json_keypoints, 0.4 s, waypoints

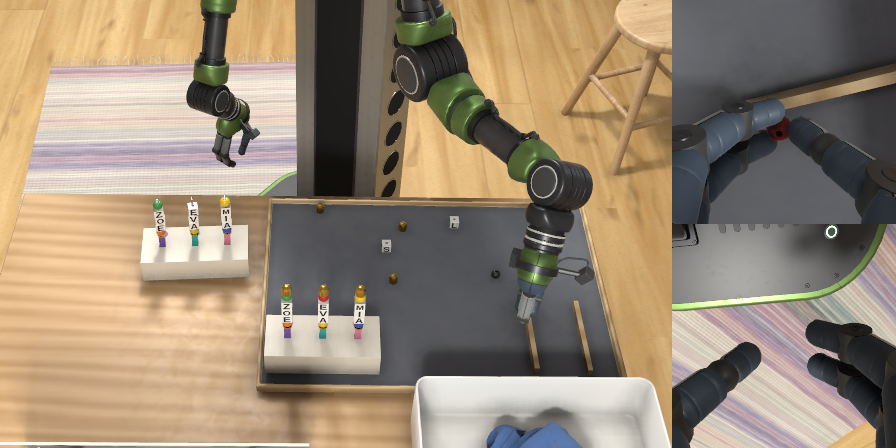R 73 -198 506, 0 -1 -100, 100 0 0, 27, tips 0 -23 145, 12 22 147, -12 22 147. L 316 694 867, -2 0 -100, 95 32 -2, 3, tips 0 11 146, 12 -8 146, -12 -11 147. Base. Camera 1283 1043 2102, -54 -42 -73, -63 78 2
{"right": {"points": [73.0, -197.7, 625.5, 49.5, -198.5, 505.5, 96.9, -198.3, 505.6], "thumb": [0.0, -22.9, 145.5], "index": [11.5, 21.6, 146.7], "middle": [-11.5, 21.6, 146.7]}, "left": {"points": [318.2, 694.3, 987.3, 327.1, 698.1, 867.1, 304.9, 690.6, 867.5], "thumb": [0.0, 10.8, 145.5], "index": [11.5, -8.4, 146.3], "middle": [-11.5, -11.1, 147.3]}, "base": [0.0, 0.0, 0.000]}

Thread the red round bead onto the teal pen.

{"right": {"points": [72.8, -197.5, 625.6, 49.4, -198.3, 505.6, 96.6, -198.1, 505.7], "thumb": [0.0, -23.1, 145.6], "index": [11.5, 21.2, 147.1], "middle": [-11.5, 21.2, 147.1]}, "left": {"points": [373.2, 622.5, 986.8, 379.3, 624.0, 866.6, 359.4, 619.0, 867.2], "thumb": [0.0, 4.9, 143.0], "index": [11.5, -4.7, 144.9], "middle": [-11.5, -4.1, 144.3]}, "base": [-0.1, -0.1, 0.000]}
